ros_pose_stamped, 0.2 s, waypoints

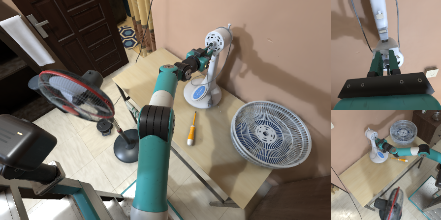R 884 248 1085, 99 7 -15, -7 100 0, 17. Camera 359 -86 1589, 31 41 -86, 74 -67 -6
pose: {position: {x: 0.8842, y: 0.2476, z: 1.0854}, orientation: {x: -0.029, y: 0.757, z: 0.023, w: 0.652}}
gripper: {position: 0.0174}

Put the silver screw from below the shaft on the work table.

pose: {position: {x: 0.8919, y: 0.2475, z: 1.0832}, orientation: {x: -0.029, y: 0.757, z: 0.023, w: 0.652}}
gripper: {position: 0.0144}
